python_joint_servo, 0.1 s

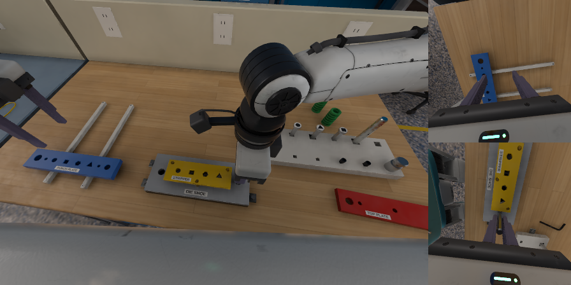R joints 95 25 -91 126 94 -89 17, 299 -55 72, 0 0 -100, 100 -10 0, 14. L joints 124 81 -122 102 -85 91 -76, 401 461 89, 0 0 -100, 99 -10 0, 73. Torso joints 338. Camera 141 3 445, 56 2 -83, 4 -100 0
right.servo_j([1.653, 0.432, -1.580, 2.201, 1.649, -1.548, 0.295])
right.gripper.move(0.014)
left.servo_j([2.165, 1.407, -2.125, 1.779, -1.475, 1.584, -1.328])
left.gripper.move(0.073)
torso.move(0.338)

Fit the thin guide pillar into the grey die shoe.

right.gripper.move(0.029)
left.servo_j([2.164, 1.408, -2.125, 1.780, -1.476, 1.583, -1.328])
